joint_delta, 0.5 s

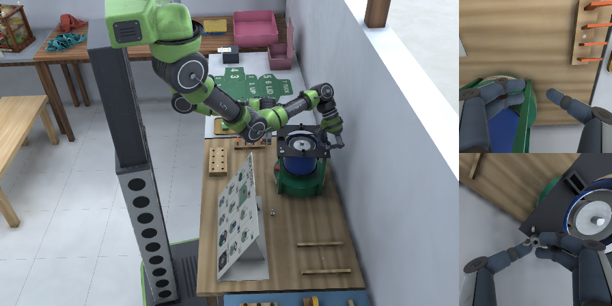R joints -22 32 63 -39 -90 -98, 647 -71 265, -1 0 -100, -47 88 1, 6, tips 0 -13 129, 12 13 131, -12 6 129. L joints -17 0 88 -40 -86 -92, 472 178 151, 0 0 -100, 36 93 0, 30, tips 0 24 130, 12 -23 131, -12 -23 130. Torso joints 837. Base. Camera 7 -1213 1327, 15 74 -65, 97 -23 -4

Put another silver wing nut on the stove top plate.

R502492488497512506494t500503499i500496498m500500500 Lt500501500i500500500m500500500 B500500500
